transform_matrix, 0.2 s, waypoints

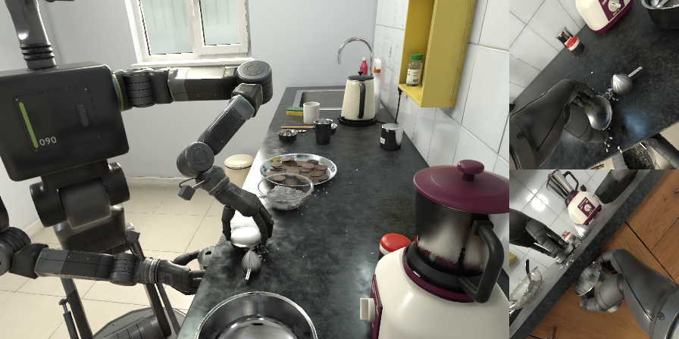R 364 220 854, 3 100 -9, 100 -3 0, 68, tips 15 6 124, 21 88 125, 4 89 125, -12 89 121, -28 89 109. L 428 285 934, 1 3 -100, -75 -66 -3, 72, tips 14 -2 124, 22 -89 125, 4 -89 125, -13 -82 121, -28 -84 109. Camera 980 -40 1410, -76 50 -42, 57 82 -6
right matrix: 0.001 0.999 0.035 0.364 0.088 -0.035 0.996 0.220 0.996 0.002 -0.088 0.854; gripper: 0.068; thumb: 0.015 0.006 0.124; index: 0.021 0.088 0.125; middle: 0.004 0.089 0.125; ring: -0.012 0.089 0.121; little: -0.028 0.089 0.109
left matrix: 0.665 -0.747 0.015 0.428 -0.747 -0.665 0.027 0.285 -0.010 -0.029 -1.000 0.934; gripper: 0.072; thumb: 0.014 -0.002 0.124; index: 0.022 -0.089 0.125; middle: 0.004 -0.089 0.125; ring: -0.013 -0.082 0.121; little: -0.028 -0.084 0.109

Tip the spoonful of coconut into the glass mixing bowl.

right gripper: 0.053; thumb: 0.016 0.028 0.122; index: 0.020 0.077 0.125; middle: 0.004 0.083 0.124; ring: -0.012 0.086 0.121; little: -0.028 0.090 0.109
left matrix: 0.644 -0.765 0.005 0.422 -0.765 -0.644 0.000 0.277 0.004 -0.004 -1.000 0.934; gripper: 0.057; thumb: 0.016 -0.034 0.122; index: 0.021 -0.071 0.124; middle: 0.004 -0.080 0.125; ring: -0.013 -0.079 0.121
